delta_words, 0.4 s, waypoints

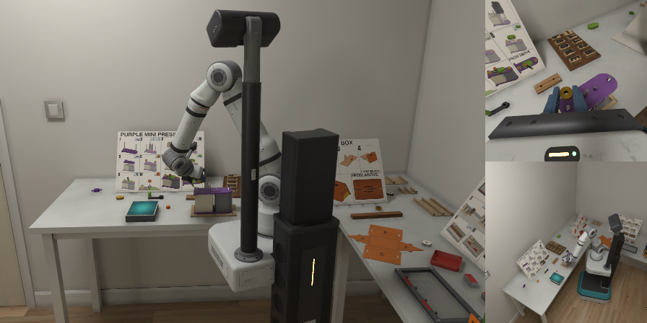R -173 567 1544, 34 61 72, 90 0 -43, 24. Base. Camera 711, 0 30 95, 100 -1 0

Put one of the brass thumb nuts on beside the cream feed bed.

R left 4 down 2 near 8 close 24
